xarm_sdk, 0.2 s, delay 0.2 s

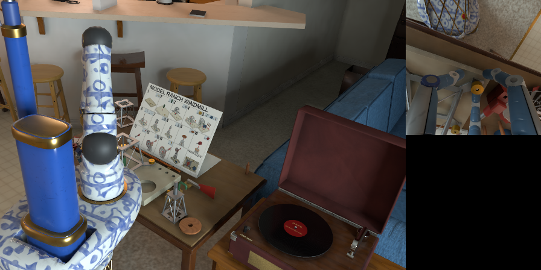R 289 220 56, -1 1 -100, 39 92 0, 46, tips 0 -28 146, 25 14 146, -29 23 148. Base. Camera -779 -643 1009, 81 30 -51, 39 -92 8
arm.set_servo_cartesian([289.0, 220.1, 56.1, 179.8, -0.7, 157.2])
arm.set_gripper_position(275)
arm.move_thumb(0.0, -27.6, 146.4)
arm.move_index(24.5, 14.3, 146.3)
arm.move_middle(-28.5, 23.4, 148.1)
base.move(0.0, 0.0, 0.0)

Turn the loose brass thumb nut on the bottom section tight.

arm.set_servo_cartesian([323.0, 240.9, 55.6, 180.2, -0.8, 157.0])
arm.set_gripper_position(230)
arm.move_thumb(0.0, -28.0, 146.4)
arm.move_index(24.3, 14.2, 146.8)
arm.move_middle(-23.0, 10.9, 145.6)
base.move(-0.2, 0.0, 0.0)
